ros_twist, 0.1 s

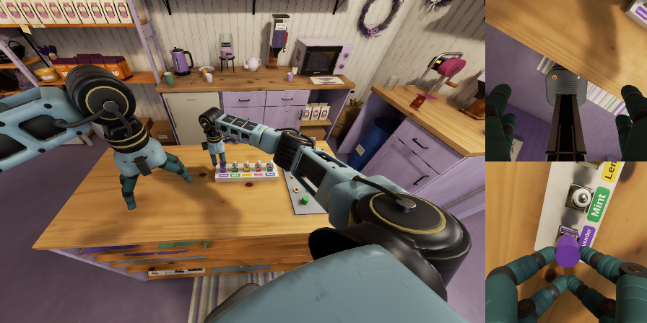R 591 -216 101, 0 0 -100, -97 25 0, 19, tips 19 -16 130, 19 19 130, -19 6 130, -19 -4 131. L 409 8 313, 0 0 -100, 0 -100 0, 112, tips 19 66 131, 19 -66 131, -19 -66 131, -19 66 131. Head -33 47. Camera 113 -37 636, 57 -37 -73, -54 -84 0

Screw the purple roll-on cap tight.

right_twist: {linear: {x: 0.016, y: -0.003, z: 0.000}, angular: {x: 0.00, y: 0.00, z: -0.59}}
right_gripper: {position: 0.004}
right_thumb: {thumb_x: 0.000, thumb_y: 0.000, thumb_z: 0.000}
right_index: {index_x: 0.000, index_y: 0.000, index_z: 0.000}
right_middle: {middle_x: 0.000, middle_y: 0.000, middle_z: 0.000}
right_ring: {ring_x: 0.000, ring_y: 0.000, ring_z: 0.000}
left_twist: {linear: {x: 0.000, y: 0.000, z: 0.000}, angular: {x: 0.00, y: 0.00, z: 0.00}}
left_gripper: {position: 0.112}
left_thumb: {thumb_x: 0.000, thumb_y: 0.000, thumb_z: 0.000}
left_index: {index_x: 0.000, index_y: 0.000, index_z: 0.000}
left_middle: {middle_x: 0.000, middle_y: 0.000, middle_z: 0.000}
left_ring: {ring_x: 0.000, ring_y: 0.000, ring_z: 0.000}
head: {pan: 0.00, tilt: 0.00}
